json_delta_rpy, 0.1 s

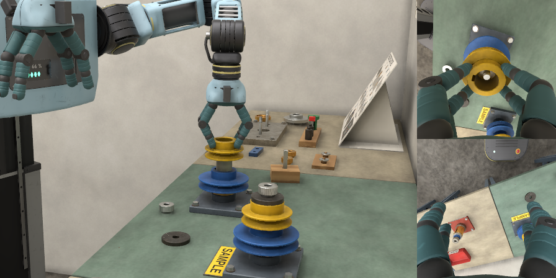R 355 -206 1172, 0 0 -100, 0 100 0, 112, tips 19 -66 131, 19 66 131, -19 66 131, -19 -66 131. L 387 237 1007, -1 0 -100, 81 59 -1, 38, tips 19 27 130, 19 -27 130, -19 -26 131, -19 26 131. Base. Camera 1060 -793 1302, -55 80 -23, 82 57 1

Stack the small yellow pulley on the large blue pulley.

{"left": {"position": {"x": 0.7, "y": 0.2, "z": -7.4}, "grip": 0.21}}
